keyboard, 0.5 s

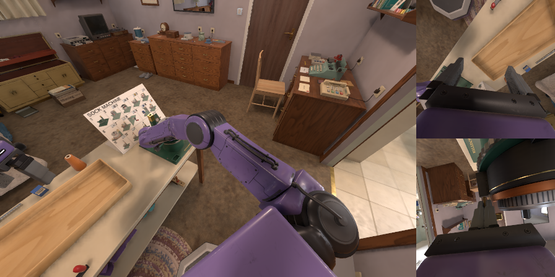R -167 533 568, 41 49 77, -88 0 47, 5. L -471 334 168, 0 100 0, -100 0 -9, 94. Base. Head -32 47. Camera 1483, 0 73 68, 100 0 0

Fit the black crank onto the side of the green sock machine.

R> z15
